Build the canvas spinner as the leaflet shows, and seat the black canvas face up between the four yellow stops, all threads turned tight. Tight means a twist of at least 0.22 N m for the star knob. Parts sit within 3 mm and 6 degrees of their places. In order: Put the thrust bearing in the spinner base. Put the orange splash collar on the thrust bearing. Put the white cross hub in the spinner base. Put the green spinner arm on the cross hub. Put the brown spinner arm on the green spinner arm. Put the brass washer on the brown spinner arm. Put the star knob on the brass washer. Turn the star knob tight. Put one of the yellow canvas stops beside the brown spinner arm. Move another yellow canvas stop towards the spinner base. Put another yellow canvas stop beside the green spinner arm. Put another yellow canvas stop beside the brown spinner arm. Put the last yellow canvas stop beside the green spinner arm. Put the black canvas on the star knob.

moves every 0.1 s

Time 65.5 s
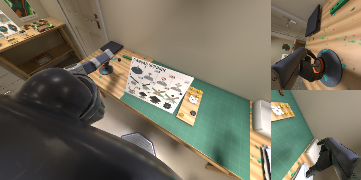C558 R654602264539591484538500592070t515489623i515603624m506544575r490540566l479539560e607602190 L427656421458590492519500402035t515487624i515419625m506455563r490458556l478458551e425586328 E534557

R486518523500485500500t500511501i500486501 Lt500501500i500499500
R484520526500483500500t500512500i500496500e495507505 L500498499t500502500i500498500
R483521528500483500500t500501500i500498500l500500499e496506505 L500493499t500503500i500497500
R483522528500482500500t500514501i501484500m500500498r500500498l500501498 L499487499t500505500i500496500m500500501r500500501
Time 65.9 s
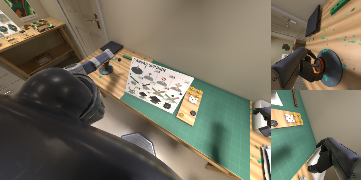C558 R647611276542591493515500599050t515502625i515590626m506544575r490540566l479539560e604606192 L427655421458590492519500402038t515489625i515417625m506455563r490458556l478458551e425586328 E534557

R483522528500482500500t500503500i500497500m500500499r500500499l500500499 L499480499t500508500i500493500m500501505r500502503l500500503
R483522528501482500500t500516500i500489500m500500498r500500498l500501498 L501476499t500506500i500495500m500502507r500502506l501502505
R484522527501482500500t500496499i500509500m500500501r500500501l500500501 L500478499m500502508r500501504l500501503
R484522527500482500500 L499484499m500500506r500500503l501502505
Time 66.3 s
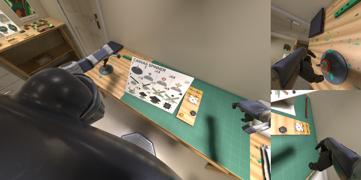C558 R640621290542591505487501599034t515513625i515580626m506544573r490540565l478539558e603609197 L427646421458590492519501402047t515496625i515410625m506457569r490460561l478460555e422583328 E534557

R484521528500482500500i500508499 L500491499m500499504r500500502
R484522528501482500500
R484522528501483500500e505498514 L500499499m500500502r500500502l500500502
R484521528501483500500 Lm500500501r500500502
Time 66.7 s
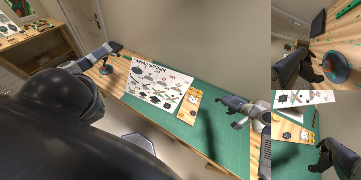C558 R633631303539591516460501592046t515505624i515588625m506544574r490540566l478539560e604609203 L426644421458590492519500402048t515497625i515410625m506456574r490460563l479461559e421582327 E534557

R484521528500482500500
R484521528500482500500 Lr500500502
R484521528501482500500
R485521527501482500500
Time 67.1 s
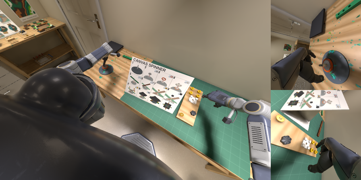C558 R625641317533591526437501577047t515504624i515588625m506544574r490540566l478539560e607607213 L426644421458590492519500402048t515497625i515410625m506456574r490460566l479461560e421582327 E534557

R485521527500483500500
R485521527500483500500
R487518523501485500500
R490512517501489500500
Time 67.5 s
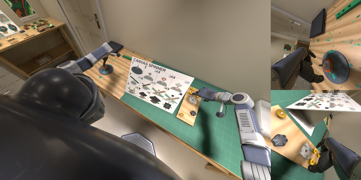C558 R619650329525591533419501559047t515504624i515588625m506544574r490540566l478539560e607605226 L426644421458590492519500402048t515497625i515410625m506456574r490460566l479461560e421582327 E534557

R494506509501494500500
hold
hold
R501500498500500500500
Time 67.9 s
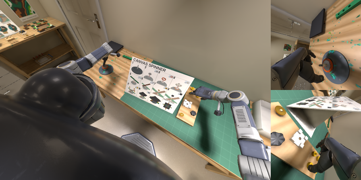C558 R617652332523591535416500554047t515504624i515588625m506544574r490540566l478539560e607604229 L426644421458590492519500402048t515497625i515410625m506456574r490460566l479461560e421582327 E534557

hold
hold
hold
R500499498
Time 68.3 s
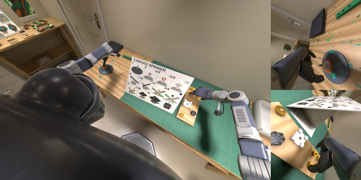C558 R617652332523591535416501554047t515504624i515588625m506544574r490540566l478539560e607604229 L426644421458590492519500402048t515497625i515410625m506456574r490460566l479461560e421582327 E534557

R499499497
R493499494500499500500
R486499490500498500500e500503491
R478498485500498500500
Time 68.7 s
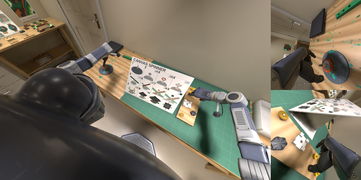C558 R613652329523591535415501553047t515504624i515588625m506544574r490540566l478539560e606605226 L426644421458590492519500402048t515497625i515410625m506456574r490460566l479461560e421582327 E534557

R474498481500497501500
R477498483500497501500
R484499488500498500500
R492500494
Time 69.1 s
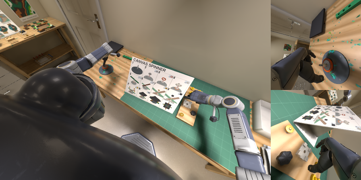C558 R604651323521591536413500550047t515504624i515588625m506544574r490540566l478539560e604609220 L426644421458590492519500402048t515497625i515410625m506456574r490460566l479461560e421582327 E534557

hold
R500499499
hold
hold
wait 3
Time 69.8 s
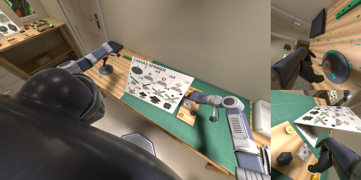C558 R604651323521591536413500550047t515504624i515588625m506544574r490540566l478539560e604610219 L426644421458590492519500402048t515497625i515410625m506456574r490460566l479461560e421582327 E534557

hold
R501500498
R502500498
R501500498
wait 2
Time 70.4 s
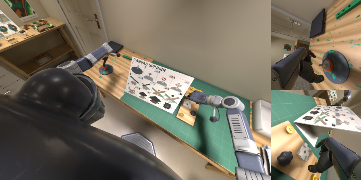C558 R604651323521591536413500550047t515504624i515588625m506544574r490540566l478539560e604610219 L426644421458590492519500402048t515497625i515410625m506456574r490460566l479461560e421582327 E534557

R500510499
R500519499
R500520499501499500500
R500515499
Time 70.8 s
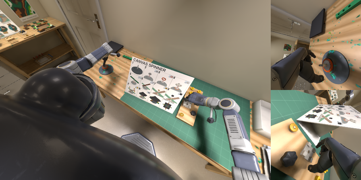C558 R604658323521591537413500549047t515504624i515588625m506544574r490540566l478539560e602612219 L426644421458590492519500402048t515497625i515410625m506456574r490460566l479461560e421582327 E534557

R500508499
R500502498
hold
hold
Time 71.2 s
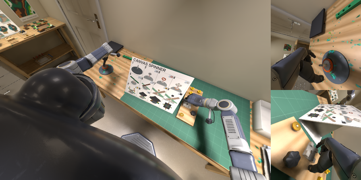C558 R604660323521590537413500549047t515504624i515588625m506544574r490540566l478539560e601612219 L426644421458590492519500402048t515497625i515410625m506456574r490460566l479461560e421582327 E534557

hold
Rt500505500i500494500
hold
Ri500494500
Rt500504500i500494500
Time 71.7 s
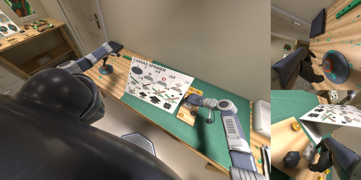C558 R604660323521590537413500549039t515509624i515583625m506544574r490540566l478539560e601612219 L426644421458590492519500402048t515497625i515410625m506456574r490460566l479461560e421582327 E534557

Rt500504500i500495500
Ri500495500
Rt500502500i500497500
Rt501510499i501490499m500500498r500500498l501500498
Rt501518498i502483497m500500497r500500497
Rt501520498i502480497m500500497l501501497
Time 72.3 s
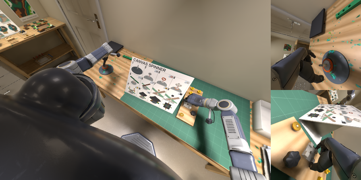C558 R604660323521590537413500549034t515512624i516578625m506544572r490540564l479539558e601612219 L426644421458590492519500402048t515497625i515410625m506456574r490460566l479461560e421582327 E534557

R500493499t501521497i502479496m500500497r500500497 L501494499
R500481499t501522497m500500497r500500497l501500498e508492500 L501486499
R501466499m500500497l500500498e513488500 L500481498
R500454499m500500497r500500497l500500498e515485502 L499481498
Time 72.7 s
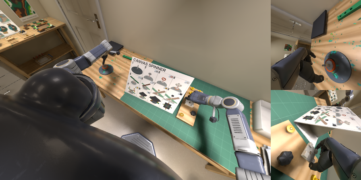C558 R604649323521590537413500549033t515512625i516577625m506544568r490540561l479540555e604609219 L427638421458590492519500402048t515497625i515410625m506456574r490460566l479461560e420580327 E534557

R500447498e516482504 L500486498
R500445498m500500497r500501497l500501498e516480506 L500492499
R500446499e516478508
R500446500500500501500m500500497r500501498l500501498e516476510
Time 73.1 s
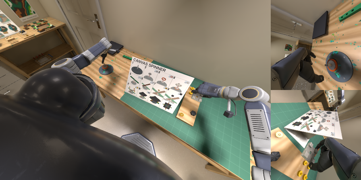C558 R604625323521590537413500549033t515512625i516577625m506544565r490541558l478541553e611601221 L426636421458590492519500402048t515497625i515410625m506456574r490460566l479461560e420578327 E534557

R497447499e515476511
R490448499500501500500m500501498r500501498l500501498e513476512
R479454500499502500500e509479513
R465464500499503501500e505483515
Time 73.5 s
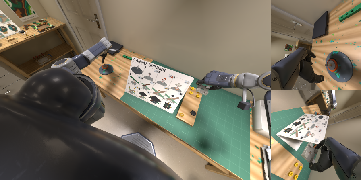C558 R599606323521591536414500551034t515512625i516577625m506545563r490542556l478542551e616591225 L426635421458590492519500402048t515497625i515410625m506456574r490460566l479461560e419578327 E534557

R455476501499504501500e501490516
R450487501499505500500e499493517
R447493501500505500500
R446495501500505501500
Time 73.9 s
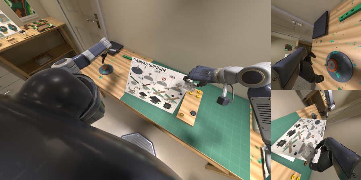C558 R575598324524591533418500557034t515512625i516577625m506545563r490542556l478542551e616587233 L427636421458590492519500402048t515497625i515410625m506456574r490460566l479461560e420578327 E534557

R446495501499505501500
R447495500499505501500
R447495500499505501500e487489534
R447495500500505501500e484487536
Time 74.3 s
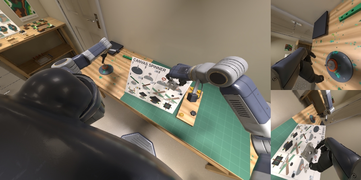C558 R551596325525592530423501564034t515512625i516577625m506545563r490542556l478542551e611583247 L427636421458590492519500402048t515497625i515410625m506456574r490460566l479461560e420578327 E534557

R453496500500504501500
R464496500500503501500
R478497499500502501500
hold
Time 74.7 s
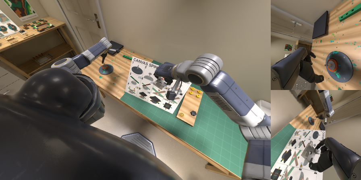C558 R537595326525592528425500567034t515512625i516577625m506545563r490542556l478542551e605580258 L427636421458590492519500402048t515497625i515410625m506456574r490460566l479461560e420578327 E534557

R499499498500500500500
L501499498
hold
R500500499
Rt502522497r499501500
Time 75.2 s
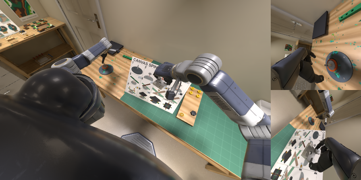C558 R537595326526592528426500567034t515512625i516577625m506545563r490542556l478542551e604579259 L427636421458590492519500402048t515497625i515410625m506456574r490460566l479461560e420578327 E534557

B501503500
B502509501
B504516502
B505522503
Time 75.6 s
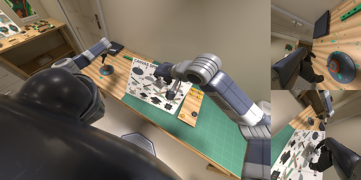C558 R537595326525592529425500567034t515512625i516578625m506545563r490543556l478542551e603580260 L426635421458590492519501402048t515497625i515410625m506456574r490460566l479461560e419578328 E534557

B507528503
B508534504
B509539505
B510544505
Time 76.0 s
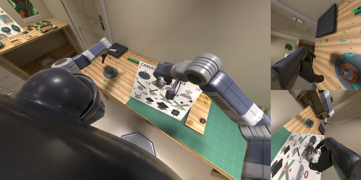C558 R537595326525592528425500567034t515512625i516578625m506545563r490543556l478542551e604580259 L426636421458590492519500402048t515497625i515410625m506456574r490460566l479461560e419578328 E534557

B511548506
B512552506
B513555507
B514558507
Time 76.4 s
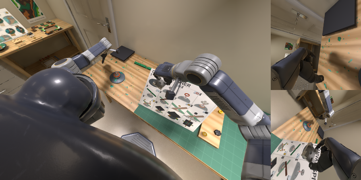C558 R537595326526592528425500567034t515512625i516578625m506545563r490543556l478542551e604580259 L427636421458590492519500402048t515497625i515410625m506456574r490460566l479461560e420578328 E534557

B514560507
B514562507
B514563508
B514563508
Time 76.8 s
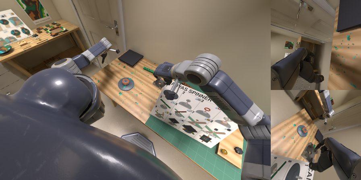C558 R537595326526592528425500567034t515512625i516578625m506545563r490543556l478542551e604580259 L427636421458590492519500402048t515497625i515410625m506456574r490460566l479461560e420578327 E534557

B514562508
Rt503522496i501479496 B514560507
B514558507
B513556507
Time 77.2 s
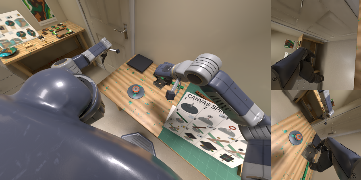C558 R537595326526592528425500567034t517513624i514578625m506545563r490543556l478542551e605580259 L427636420458590492519500402048t515497625i515410625m506456574r490460566l479461560e420578327 E534557

B513553506
Rt500521497 B512549506
B510545506
B509540505
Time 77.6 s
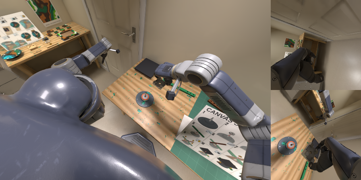C558 R537595325526592528425500567034t517513624i514578625m506545563r490543556l478542551e605580258 L427636420458590492519500402048t515497625i515410625m506456574r490460566l479461560e420578326 E534557

B508535504
B507529503
B506523502
B504517502
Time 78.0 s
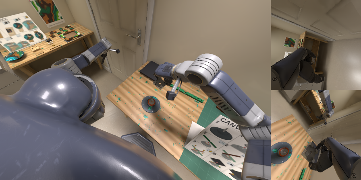C558 R538595325526592528425500567034t517513624i514578625m506545563r490543556l478542551e605580258 L427636420458590492519500402048t515497625i515410625m506456574r490460566l479461560e420578327 E534557

Rt499521497i503479496 B503511502
B501505501
hold
hold
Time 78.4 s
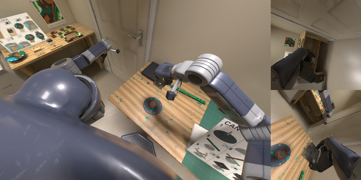C558 R537595325526592528425500567034t515513624i515578625m506545563r490543556l478542551e605580258 L427636420458590492519500402048t515497625i515410625m506456574r490460566l479461560e420578327 E534557

hold
hold
hold
hold
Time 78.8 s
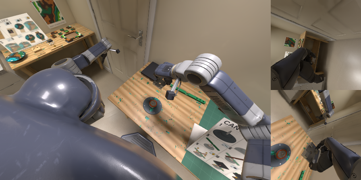C558 R537595326526592528425500567034t515513624i515578625m506545563r490543556l478542551e604580259 L427636421458590492519500402048t515497625i515410625m506456574r490460566l479461560e420578327 E534557

hold
hold
R500511497
R500524497
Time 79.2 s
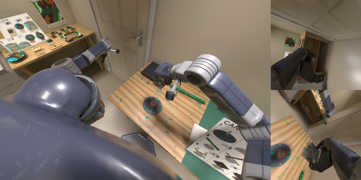C558 R537597326526592528425500567034t515513624i515578625m506545563r490543556l478542551e604581258 L427636421458590492519500402048t515497625i515410625m506456574r490460566l479461560e420578327 E534557

R501537497500499500500
R501545497
R501549496e499527480
R501550495501499500500e498525479
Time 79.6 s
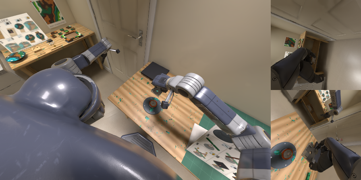C558 R537616325525592528425500566034t515513624i515578625m506545563r490543556l478542551e604592251 L427636420458590492519500402048t515497625i515410625m506456574r490460566l479461560e420578327 E534557

R501550495e496525479
R500547496500499500500
R500538496
R501527497
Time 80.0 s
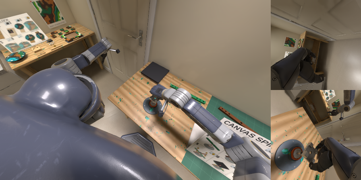C558 R537637324525592529424501565034t515513624i515578625m506545563r490543556l478542551e602602242 L427636421458590492519500402048t515497625i515410625m506456574r490460566l479461560e420578327 E534557

R501513498
R500503498
hold
hold
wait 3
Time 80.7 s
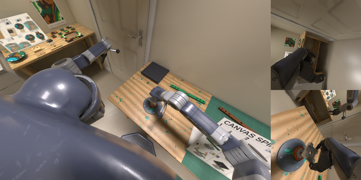C558 R537640324525592529424500565034t515513624i515578625m506545563r490543556l478542551e601604241 L427636421458590492519500402048t515497625i515410625m506456574r490460566l479461560e420578327 E534557

R500500499500497500500
R500502499500495501500
R501507498
R501511498500499500500
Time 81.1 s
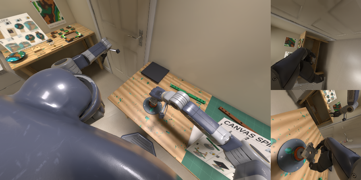C558 R537642324523593530421500562034t515513624i515578625m506545563r490543556l478542551e602604240 L427636421458590492519500402048t515497625i515410625m506456574r490460566l479461560e420578327 E534557

R500512499
R500511498
R500508498
R500504499
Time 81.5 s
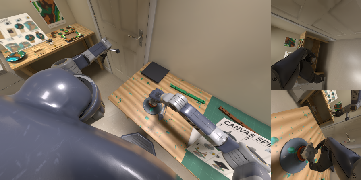C558 R537647323523593530421500561034t515513624i515578625m506545563r490543556l478542551e601606238 L427636421458590492519500402048t515497625i515410625m506456574r490460566l479461560e420578327 E534557

R500503499
R500503499
hold
R500500498
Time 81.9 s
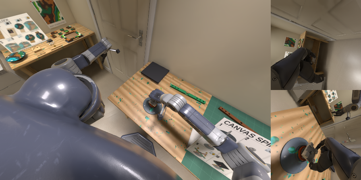C558 R537648324523593530421500561034t515513624i515578625m506545563r490543556l478542551e601606238 L427636421458590492519500402048t515497625i515410625m506456574r490460566l479461560e420578327 E534557

hold
hold
hold
R500504499
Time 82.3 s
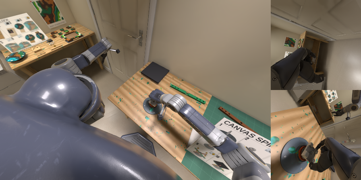C558 R537648324523593530421500561034t515513624i515578625m506545563r490543556l478542551e601606238 L427636421458590492519500402048t515497625i515410625m506456574r490460566l479461560e420578327 E534557

R500509498501500499500
R500511498502500499500
R501510499502500499500
R500506499
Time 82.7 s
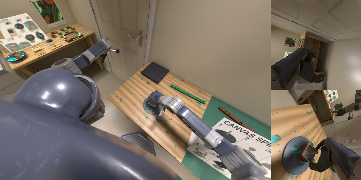C558 R537653324525592532421500561034t515513624i515578625m506545563r490543556l478542551e599609236 L427636421458590492519500402048t515497625i515410625m506456574r490460566l479461560e420578327 E534557

hold
hold
Rt500521497
hold
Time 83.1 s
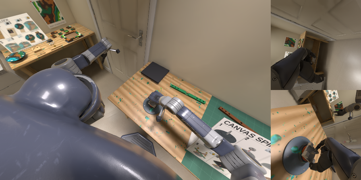C558 R537653324525592532421500561034t514513624i515578625m506545563r490543556l478542551e599609236 L427636421458590492519500402048t515497625i515410625m506456574r490460566l479461560e420578327 E534557

hold
Rt500511499i501489499 L513500494500502498500t500492500i500508500
Rt501500500i500499500 L526502488499503496500t500489500i500512500
Rt501499500i500502500 L536503484499504495500t500489500i500512500
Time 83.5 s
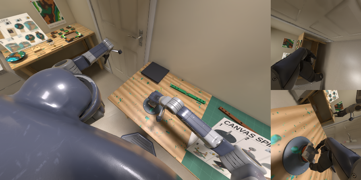C558 R537653324525592532421500561036t514511624i514579625m506545563r490543556l478542551e599609236 L434636418461592493516499401036t515489625i515420625m506456574r490460566l479461560e420580327 E534557

R501498499t501498500i500503500 L543503482499506494500t500490500i500510500e501506498
R502489498t500497500i500503500 L547504480499506493500t500492500i500505500e502505499
R504479497500501500500t500493500i500508500m500499503r500499502l500499501e507490504 L547504480499506493500t500501500e505507501
R513468496500503500500t500494500i500508500m500499506r501497503l501497503e513487502 L548505480498506493500t500494499i501510499m500500498r500500499l500500499e507509502
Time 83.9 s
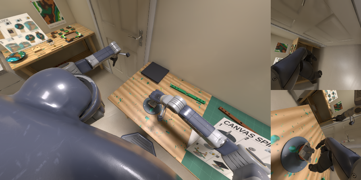C558 R539647323525592531421500562043t515506624i514585625m506544564r490542557l478541551e601607237 L455639410470595495506496400026t515482625i515426625m506456574r490460566l479461560e420583326 E534557

R523460494500504500500r500498506l500499504e517485497 L549505480498506493500t500499500i500502500m500500501r499500500l501500500e509509503
R528457492500505500500t500499500m500500506r500499504l501499503e518482494 L549504480499507493500t501490499i501508499m500500499r500500499l500500499e510509503
R529456492500505500500m500500506r500500503l500501504 L548504479499507493500t500499500i500496500m500500501r500500501l500500501e511509503
R530456491500505500500t500501500r500500502l501499504 L548504479498506493500t500501500e513508505
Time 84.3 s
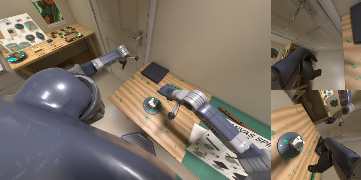C558 R551628320527592530426500568047t515504624i514589625m506543572r490540562l478540556e608599234 L477642401480598495495494400018t516476624i516431625m506457574r490460566l478461560e424587327 E534557

R530457491500505500500r500500502l501499504 L548505480498506493500e515509506
R530457492500505500500m500500501r500500502 L548504481499506493500i499499500e516509505
R530457492500505500500r500500502 L548504480499506492500e517509505
R530456492499506500500r500500502 L548505480499507493500e518509505
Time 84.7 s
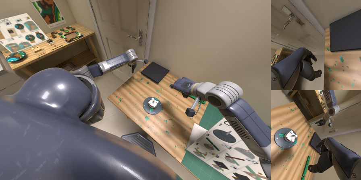C558 R564609317529592528432499573047t515505624i514589625m506543574r490540565l479539559e615590231 L499644393490599494486493401022t515479624i515428625m506457574r490460566l478461560e430591329 E534557

R529456492499506500500 L548505480499507493500e520509506
R529457492500505500500 L548505480498506493500e521508506
R528459492500505500500 L548505480498506493500e522507505
R524466494500504499500 L548505480499506492500e523507504
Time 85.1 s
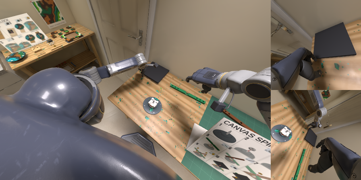C558 R577590314531592525438499578047t515505624i514589625m506543574r490540566l479539559e620579228 L521647384500600492475493403022t515479624i515428625m506457574r490460566l478461560e439594331 E534557

R517476495500503499500 L548504481499506492500e524507504
R508488497 L547505481499507493500e526507504
R502496499 L547505481499507493500e526506503
L548505480499506492500e527505502
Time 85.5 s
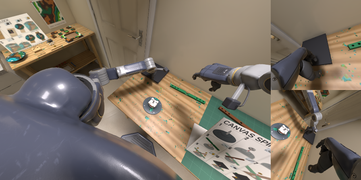C558 R580586313532591525439500580047t515505624i514589625m506543574r490540566l479539559e622575227 L543649376510599490464494407022t515479624i515428625m506457574r490460566l478461560e450597333 E534557

L548505480499506492500e528505502
L547505481499506493500e530504501
L547505481499506493500e531503500
L547505480499506492500e531502499
